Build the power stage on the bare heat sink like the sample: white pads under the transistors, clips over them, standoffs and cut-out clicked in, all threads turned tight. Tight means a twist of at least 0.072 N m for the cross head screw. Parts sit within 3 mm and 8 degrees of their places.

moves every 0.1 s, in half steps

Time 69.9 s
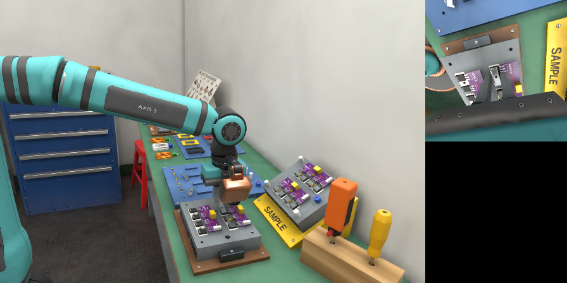C520 R508614424500600500595500530020

R486472517
R466478548
R444490585
R426500615
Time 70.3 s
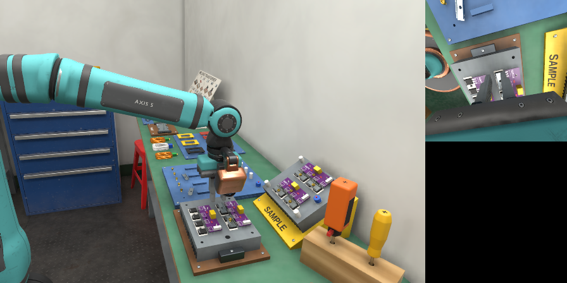C520 R504611430500600500595500530020

R416506633500498500495
R412510640
R408510643
R408512643
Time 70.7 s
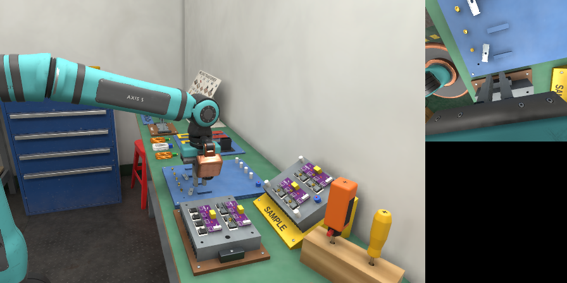C520 R490612453500600499595500531015

R408512642
R410512641
R414512634
R423512620
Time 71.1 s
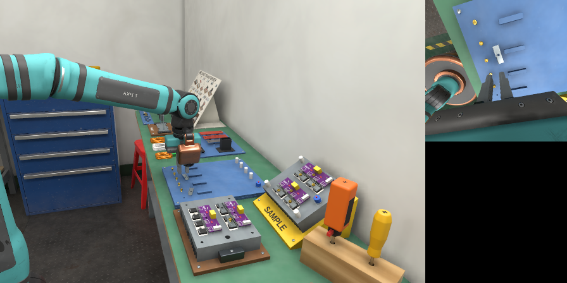C520 R475615477500600499595500531015

R441516590
R462520557
R481518527
hold
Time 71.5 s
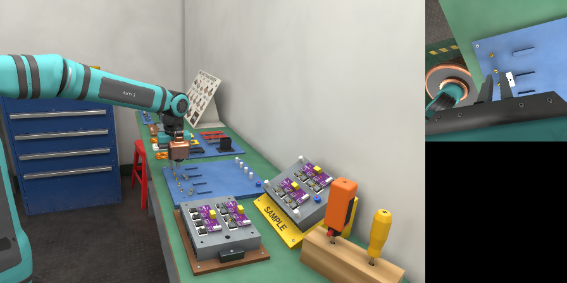C520 R467618489500600499595500531015

R497504501502500501500
hold
hold
hold
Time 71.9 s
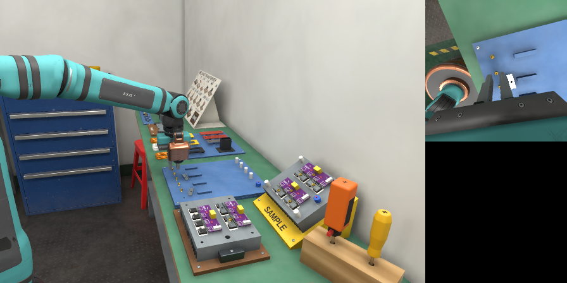C520 R467619490500600500595500531015

hold
R498512499
R499526502
R499530502
R500520500
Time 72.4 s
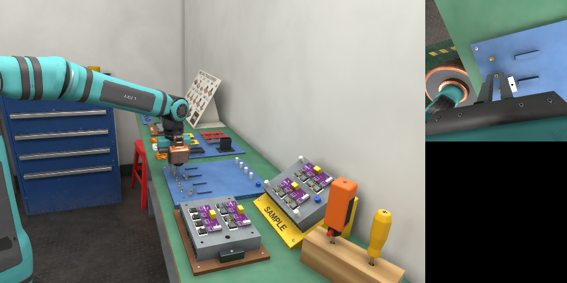C520 R467622490500600500595500531015

R499508497
R499502497500500500491
hold
R498498499
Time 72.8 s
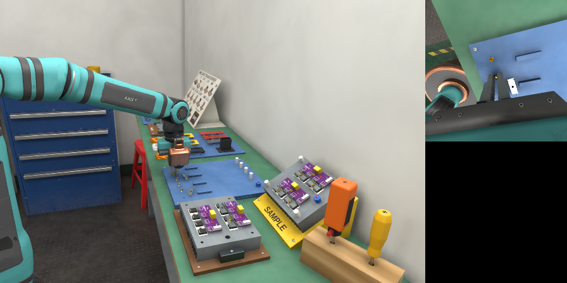C520 R467623490500600500595500531008

hold
R498498499501500498497
hold
hold
hold
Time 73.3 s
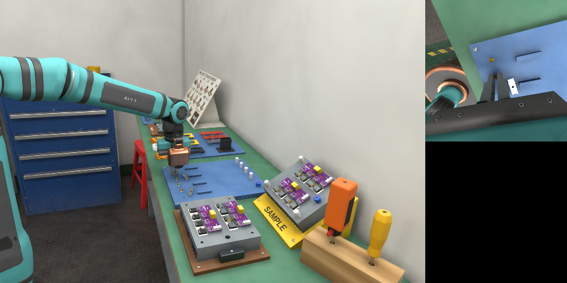C520 R467623490500600500595500531008

R499482497
R502464492
R519454468
R538454435
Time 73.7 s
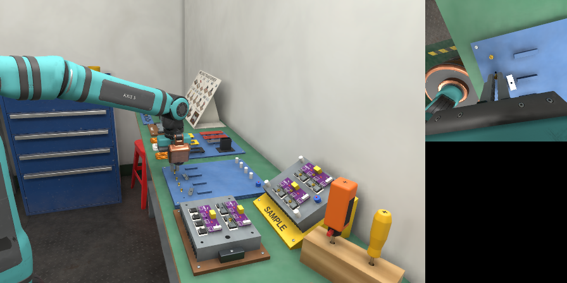C520 R468619489500600500595500531008

R561462398
R576468371
R585472357
R588474354
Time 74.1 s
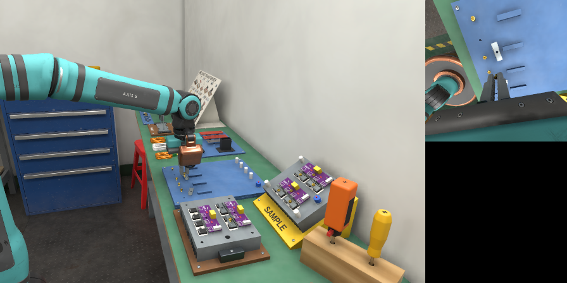C520 R480614470500600500595500531008

R589472355
R588472352
R588474352498500499500
R588474354
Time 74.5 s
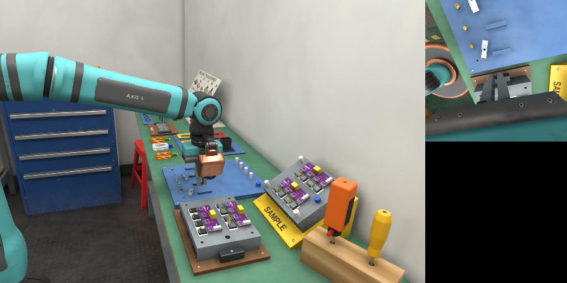C520 R495609445500600501595500531008

R579480368
R566490387
R544506424
R524520459
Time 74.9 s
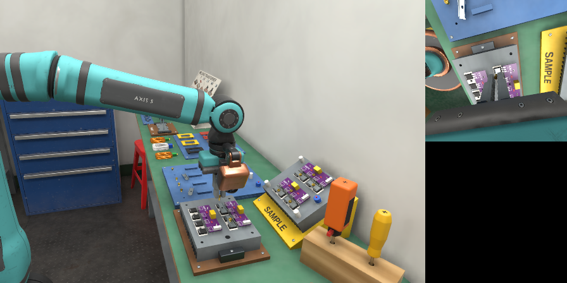C520 R507607425500600501595500531008

R507520485
hold
hold
hold
R497500501
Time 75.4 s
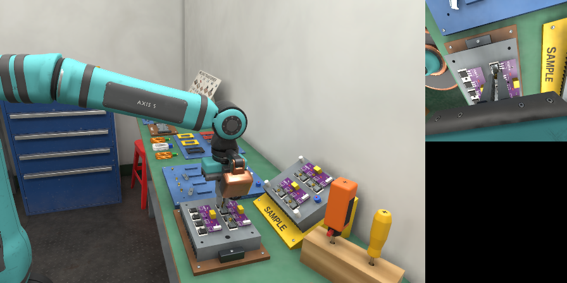C520 R508610423500600500595500531008

R497502501
R497504501
R497504501
hold
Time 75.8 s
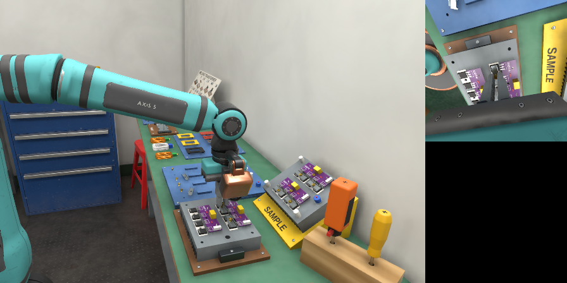C520 R508611424500600500595500531008

R498500499
hold
R499500497
R497502497
R497506497
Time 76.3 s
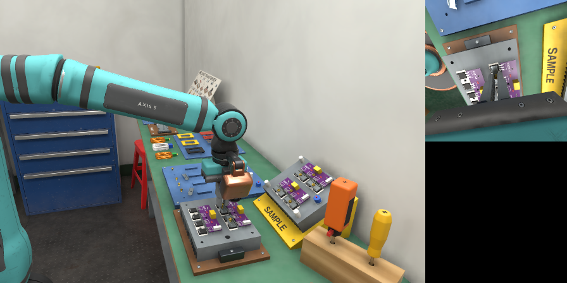C520 R508612424500600500595500531008

R496506499
R498504499
R498502499
hold
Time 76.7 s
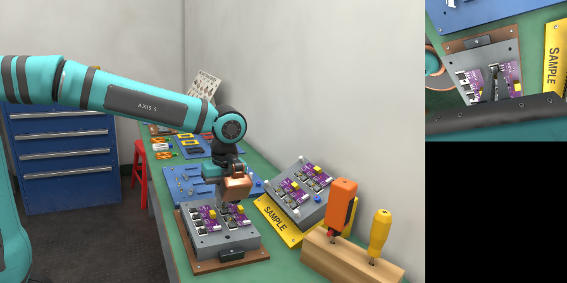C520 R508613423500600500595500531008

hold
R498500499500500500504
hold
R498500499500500500510
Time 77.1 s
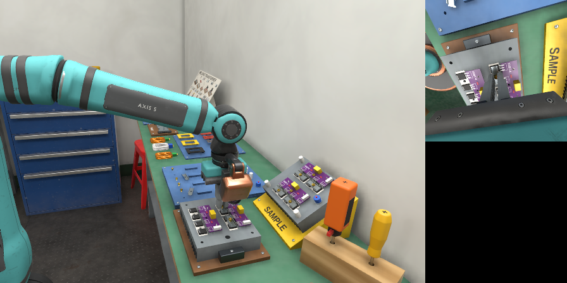C520 R508613423500600500595500531008

R498500499500500500506
hold
hold
hold
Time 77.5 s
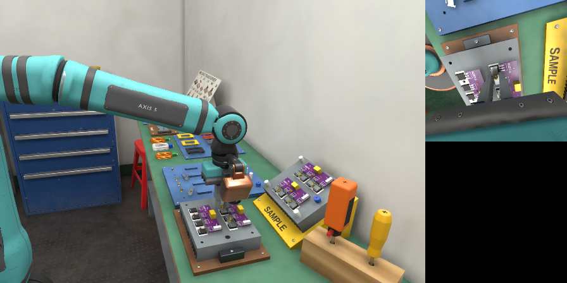C520 R508613423500600500595500531014

hold
hold
hold
hold
hold
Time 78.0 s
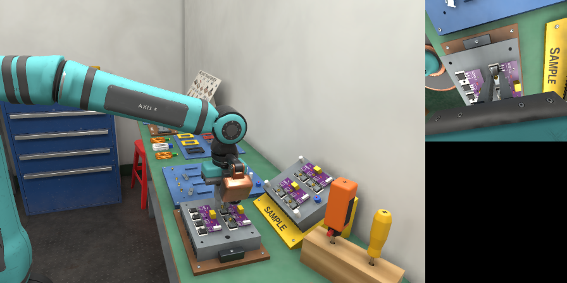C520 R508613423500600500595500531014

hold
hold
hold
hold
R497484501
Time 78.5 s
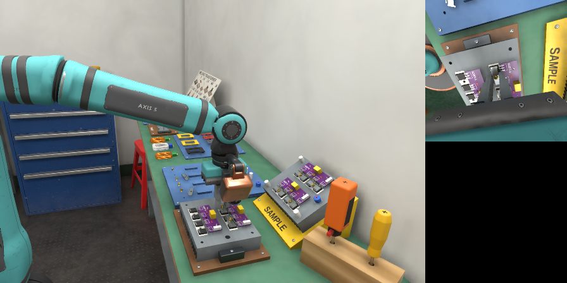C520 R508613423500600500595500531014

R494472504500502500500
R479474531500510500500
R461486563500518500500
R440504599500528500500
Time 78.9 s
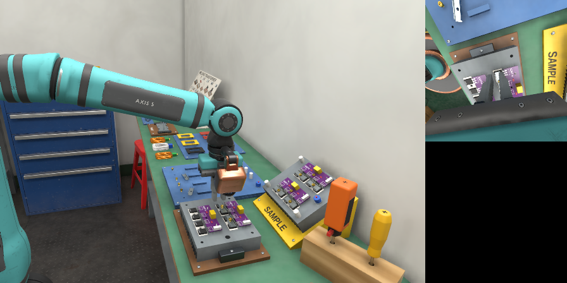C520 R505610430500600500597500525014

R425514621500536500508
R418520631500540500500
R418522632502540500500
R426522621502536500500
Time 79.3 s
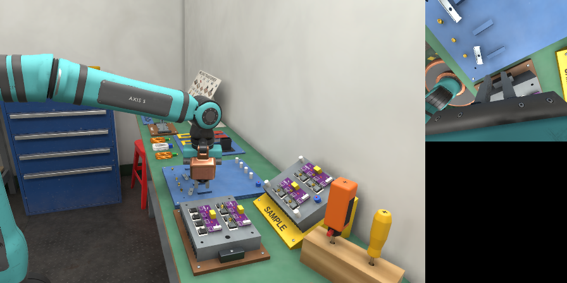C520 R492614452500600499600500502022

R437522601502530500500
R458522568502520500500
R476522537
R489516515
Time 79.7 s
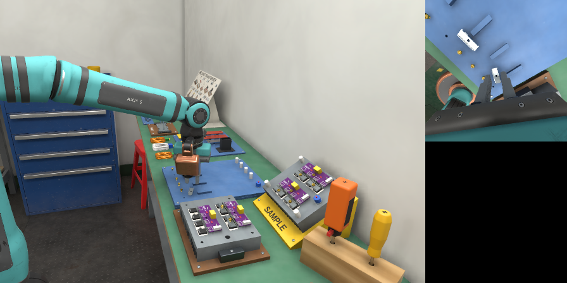C520 R485618463500600500600500491022

hold
hold
hold
hold
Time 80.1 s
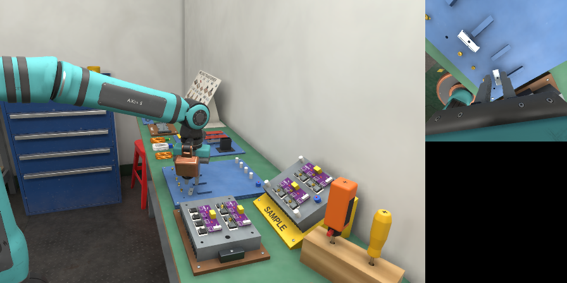C520 R485619464500600500600500491022

R500498498500502500500
hold
hold
hold
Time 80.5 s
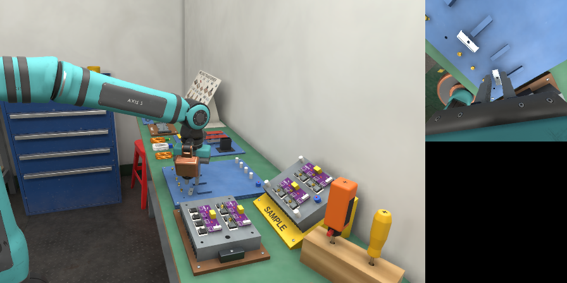C520 R485619463500600500599500490022

hold
hold
hold
R498514500500496500500
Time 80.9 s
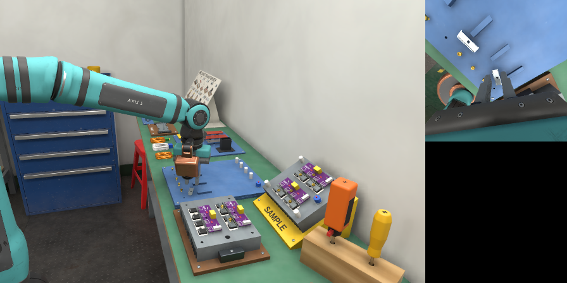C520 R485619463500600500599500490022

R496528500500494500500
R496530500
R498520498
hold
